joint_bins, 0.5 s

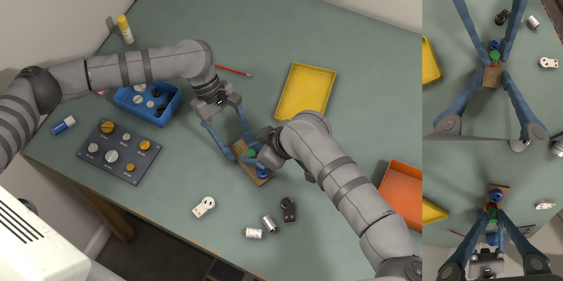R joints 66 35 -85 94 106 -66 161, 524 -24 47, 0 53 -85, -100 0 0, 19. L joints 61 25 -77 73 124 -83 130, 536 19 20, -22 -53 -82, -92 38 0, 42. Camera 45 -366 1238, 34 33 -88, 52 -84 -11

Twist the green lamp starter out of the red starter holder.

132 106 133 84 181 75 50 0 128 128 128 128 128 128 128 58
